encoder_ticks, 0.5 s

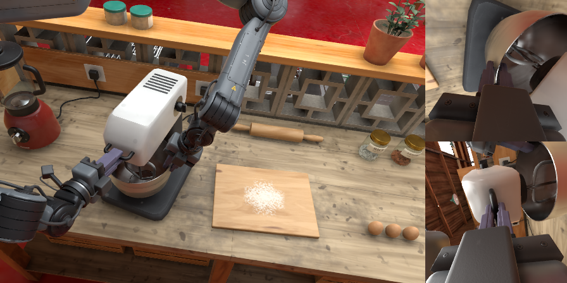R joints 52 15 -92 72 -53 49 100, 280 105 299, -67 72 -18, 13 -12 -98, 11. L joints 50 60 -93 104 -57 -2 88, 272 250 185, -27 -33 -90, -57 -70 43, 12. Torso joints 785. Base. Camera 778 92 898, -57 34 -75, 41 91 9
2640,2219,997,2869,1449,2602,3184,11,2616,2729,986,3233,1404,2025,3048,12,785,0,0,2048

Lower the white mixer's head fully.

2634,2198,975,2817,1451,2640,3159,0,2616,2728,987,3230,1403,2033,3045,10,785,0,0,2048
